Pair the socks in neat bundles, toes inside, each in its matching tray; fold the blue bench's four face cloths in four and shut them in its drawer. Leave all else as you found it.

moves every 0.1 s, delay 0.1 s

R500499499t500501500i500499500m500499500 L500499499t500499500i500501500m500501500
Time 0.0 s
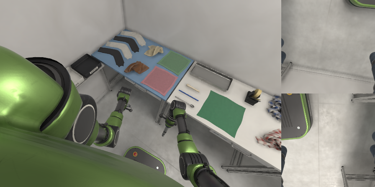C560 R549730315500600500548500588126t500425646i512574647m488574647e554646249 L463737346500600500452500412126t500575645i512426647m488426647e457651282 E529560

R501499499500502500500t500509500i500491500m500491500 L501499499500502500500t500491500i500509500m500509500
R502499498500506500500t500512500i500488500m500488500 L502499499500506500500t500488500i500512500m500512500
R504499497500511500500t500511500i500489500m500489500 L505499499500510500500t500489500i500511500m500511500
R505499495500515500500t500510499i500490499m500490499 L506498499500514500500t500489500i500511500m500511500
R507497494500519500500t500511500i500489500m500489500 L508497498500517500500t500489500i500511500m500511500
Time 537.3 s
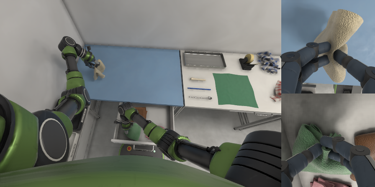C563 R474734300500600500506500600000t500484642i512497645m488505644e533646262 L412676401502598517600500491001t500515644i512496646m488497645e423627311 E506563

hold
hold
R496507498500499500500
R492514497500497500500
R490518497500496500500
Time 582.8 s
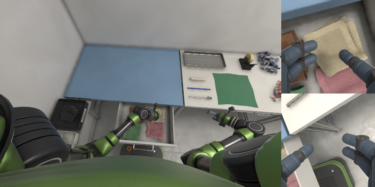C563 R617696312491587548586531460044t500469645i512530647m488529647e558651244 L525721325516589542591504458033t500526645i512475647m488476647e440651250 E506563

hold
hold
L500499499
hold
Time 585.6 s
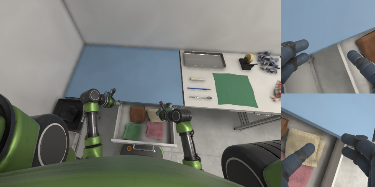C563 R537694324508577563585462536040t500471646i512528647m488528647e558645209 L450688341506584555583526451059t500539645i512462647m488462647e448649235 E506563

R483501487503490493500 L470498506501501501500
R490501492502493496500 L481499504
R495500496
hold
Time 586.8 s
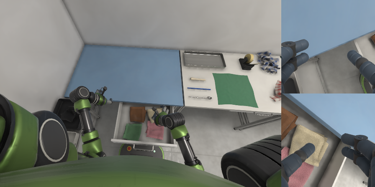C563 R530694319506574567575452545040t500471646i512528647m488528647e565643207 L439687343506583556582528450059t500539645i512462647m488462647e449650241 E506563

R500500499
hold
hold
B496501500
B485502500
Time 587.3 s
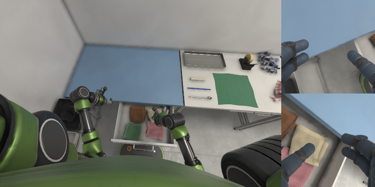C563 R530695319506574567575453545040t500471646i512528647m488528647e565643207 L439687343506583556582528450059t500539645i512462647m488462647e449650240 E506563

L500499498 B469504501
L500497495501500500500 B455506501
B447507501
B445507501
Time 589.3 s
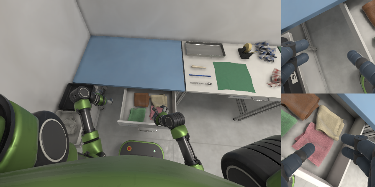C563 R530695319506574567575453546040t500471646i512528647m488528647e565643207 L439687343505583556582528450059t500539645i512462647m488462647e449650240 E506563

R500503499e500504500 L500503499e500504500
R500511500e500511500 L500511500e500511500
R500521500e500519500 L500521500e500519500
R500529500e500524500 L500528499e500524499
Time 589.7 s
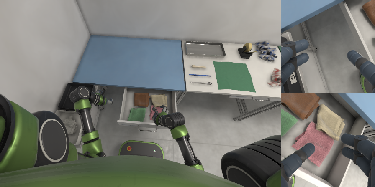C563 R530695319506574567575453546040t500471646i512528647m488528647e565643208 L439687343505583556582528450059t500539645i512462647m488462647e449649240 E506563

R500531499e500526500 L500531499e500526499
R500529499e500527500 L500529499e500527499
R500524499e500527500 L500524499e500527500
R500516499e500523500 L500516500e500524501
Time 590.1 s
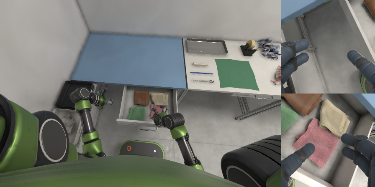C563 R530696319506574567575453546040t500471646i512528647m488528647e565642208 L439689343505583556582528450059t500539645i512462647m488462647e449648240 E506563

hold
hold
hold
hold
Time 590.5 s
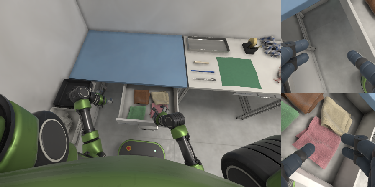C563 R530694319506574567575453546040t500471646i512528647m488528647e565643207 L439687343505583556582528451059t500539645i512462647m488462647e449650240 E506563

R497500491502498497500
R494501482504496494500 L500500499
R490501471506493491500
R488501464508490488500
R486501459510488486500
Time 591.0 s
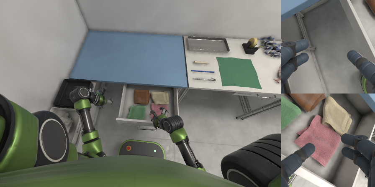C563 R528695315508572569571447547040t500471646i512528647m488528647e570642205 L439687343505583556582528450059t500539645i512462647m488462647e449650240 E506563

R484502458511487485500
R483502459512487484500
R483503462512487484500
R482507464512488483500
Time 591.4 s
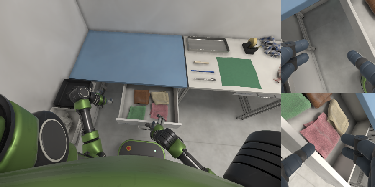C563 R523695302509562578554431548040t500471646i512528647m488528647e590637209 L439687343505583556582528450059t500539645i512462647m488462647e449650241 E506563

R481513465511489482500
R480520468511490481500
R480527471512491481500
R482533478512491482500
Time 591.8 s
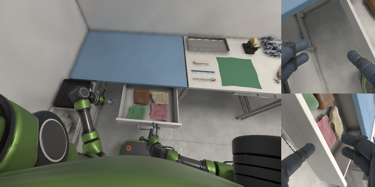C563 R517699291510549586532416544040t500471646i512528647m488528647e600638232 L439687343505583556582528450059t500539645i512462647m488462647e449650240 E506563

R484538485513492483500
R487543493513494486500
R490547498512496489500
R493544501510498492500
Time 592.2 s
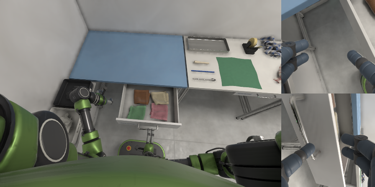C563 R512710285510534594511406533040t500471646i512528647m488528647e589644245 L439687343505583556582528450059t500539645i512462647m488462647e449650240 E506563

R495538502508498494500
R498524501505499496500
R499513500
R500504500
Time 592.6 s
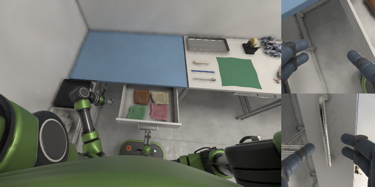C563 R510723286510523597503403522040t500471646i512528647m488528647e578648245 L439687343505583556582528450059t500539645i512462647m488462647e449650240 E506563

hold
hold
hold
R500501506501500500500t500505500i500495500m500494500
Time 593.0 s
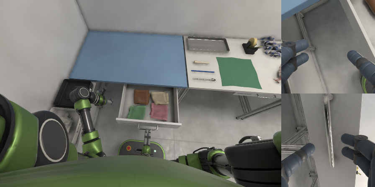C563 R510724286510522597502403522040t500471646i512528647m488528647e577648245 L439687343505583556582528450059t500539645i512462647m488462647e449650240 E506563

R501502511502500500500
R501502515503500500500t500505500i500495500
R501502515t500507498i500495499m500495499
R501502514502500500500t500501500i500499500m500499500
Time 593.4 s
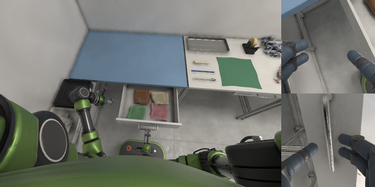C563 R510724290510520597502402520030t500476646i512523647m488523647e577648244 L439687343505583556582528450059t500539645i512462647m488462647e449650240 E506563

R501502513
R501501511t500498501
R501500509
R501500506
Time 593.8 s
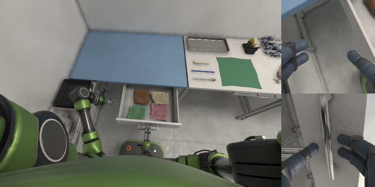C563 R511725294510519598502402519028t500477646i512522647m488522647e576648242 L439687343505583556582528450059t500539645i512462647m488462647e449650240 E506563

hold
hold
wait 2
Rt500506500i500495500m500495500
hold
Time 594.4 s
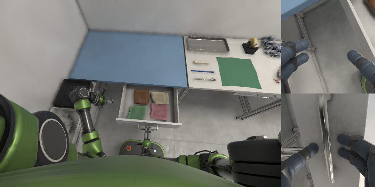C563 R511725295510519598502402519028t500477646i512522647m488522647e576648241 L439687343505583556582528450059t500539645i512462647m488462647e449650240 E506563

Rt500506500i500495500m500495500
Rt500506500i500495500m500494500
Rt500506500i500495500m500495500
Rt500506500i500495500m500494500
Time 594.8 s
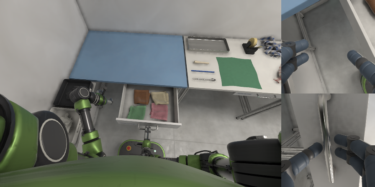C563 R511725295510519598502402519016t500483646i512517647m488516647e576648241 L439687343505583556582528450059t500539645i512462647m488462647e449650240 E506563

Rt500506500i500495500m500494500
Rt500506500i500495500m500494500
Rt500506500i500495500m500494500
Rt500500499i500495500m500494500
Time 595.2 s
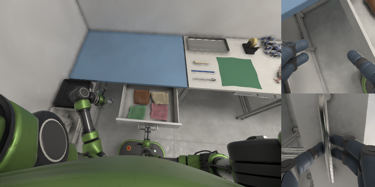C563 R511725295510519598502402519003t500490646i512511647m488510647e576648241 L439687343505583556582528450059t500539645i512462647m488462647e449650240 E506563

Ri500495500
Rt500509496i500496498m500495497
Rt500521490i500488494m500487493
Rt500530482i500481489m500480488
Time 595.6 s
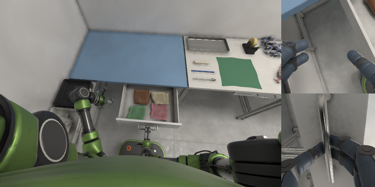C563 R511725295510519598502402519000t500491645i512506647m488505647e576648241 L439687343505583556582528450059t500539645i512462647m488462647e449650240 E506563

Rt500530480i500480488m500478487
hold
Rt500527482
hold
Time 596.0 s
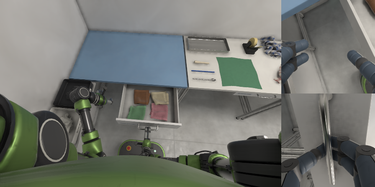C563 R511726296510519598502402519000t500496643i512503644m488502645e576648240 L439687343505583556582528450059t500539645i512462647m488462647e449650240 E506563

Rt500526483
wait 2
R500499499501500500500
R500500503502500500500
R501500508
R501499513
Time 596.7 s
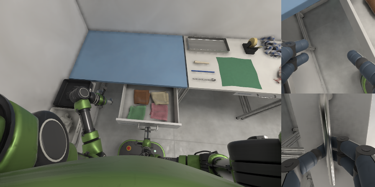C563 R511726296510519598502402518000t500497643i512502644m488502645e576648240 L439687343505583556582528450059t500539645i512462647m488462647e449650240 E506563

R501499518
R502499522t500523484
R503499527i500484491
R504499533t500521486
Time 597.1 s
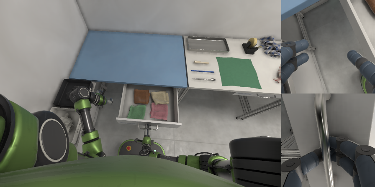C563 R511726302510518598502402518000t500501641i512501643m488500644e575648239 L439687343505583556582528450059t500539645i512462647m488462647e449650241 E506563

R504499539
R504499543
R505499547
R505499549
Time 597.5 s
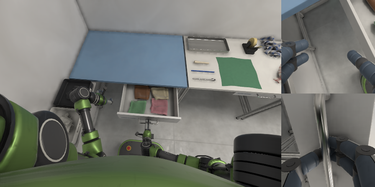C563 R513726313510518598502402518000t500501641i512501643m488500644e572649235 L439687343505583556582528450059t500539645i512462647m488462647e449650241 E506563

R505499550
R506499550
R506499550
R506499550
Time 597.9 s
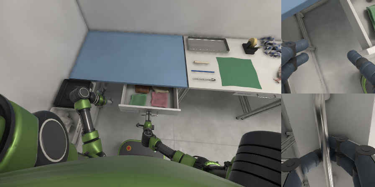C563 R514726329510518598502402517000t500501641i512501643m488500644e565650234 L439687343505583556582528450059t500539645i512462647m488462647e449650241 E506563

R505499550
R505499550
R505499550500500500500
R506499550
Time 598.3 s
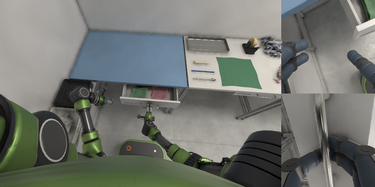C563 R516726344510517598502402517000t500502641i512501643m488500643e557651239 L439687343505583556582528450059t500539645i512462647m488462647e449650240 E506563

R506499550
R506499548
R505499546
R505499543
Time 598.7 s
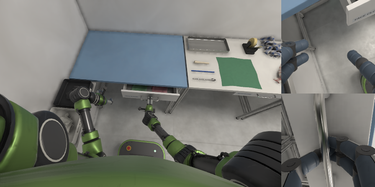C563 R518726360510517598502401517000t500502641i512501643m488500643e551650248 L439687343505583556582528450059t500539645i512462647m488462647e449650240 E506563

R504499539
R504499535
R503499529
R503499524
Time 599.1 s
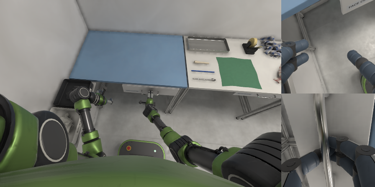C563 R519726373510517598502402517000t500502641i512501643m488500643e546649258 L439687343505583556582528450059t500539645i512462647m488462647e449650240 E506563

R502499518
R501499513
R501499508
hold
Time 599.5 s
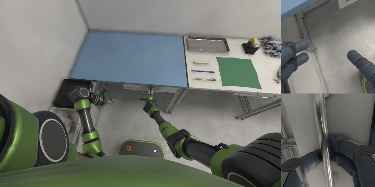C563 R520726379510517598502402517000t500502641i512501643m488500643e544647264 L439687343505583556582528450059t500539645i512462647m488462647e449650240 E506563

hold
hold
hold
R500499504
R501499506
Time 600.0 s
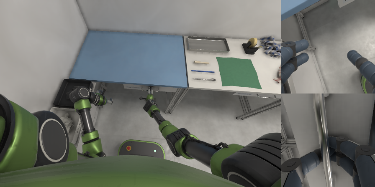C563 R520726380510517598502402517000t500502641i512501643m488500643e544647265 L439687343505583556582528450059t500539645i512462647m488462647e449650240 E506563

R501499507
R501499507
R500499506
R500499505
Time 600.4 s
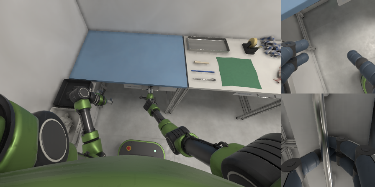C563 R520726382510517598502402517000t500502641i512501643m488500643e543646267 L439687343505583556582528450059t500539645i512462647m488462647e449650240 E506563

R500499504
R500500504
R500500503
R501500502
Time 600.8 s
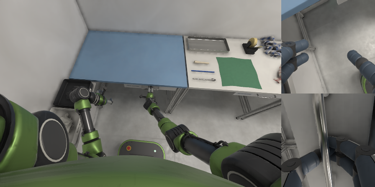C563 R520726384510517598502402517000t500502641i512501643m488500643e542646269 L439687343505583556582528450059t500539645i512462647m488462647e449650240 E506563

R501499502
hold
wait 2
R501499503
R501499504
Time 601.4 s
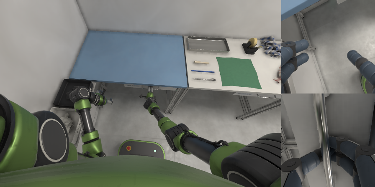C563 R520726385510518598502402517000t500502641i512501643m488500643e542645270 L439687343505583556582528450059t500539645i512462647m488462647e449650240 E506563

R501499505
R501499505
R501499506
R501499507
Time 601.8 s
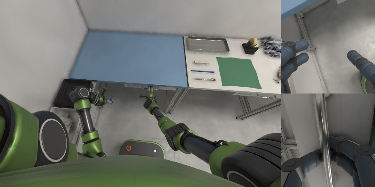C563 R520726385510518598502402518000t500502641i512501643m488500643e542645272 L439687343505583556582528450059t500539645i512462647m488462647e449650241 E506563

hold
R501498507
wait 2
R500498502t500518488i500485492m500484491
R500497498t500509494i500493496m500493495
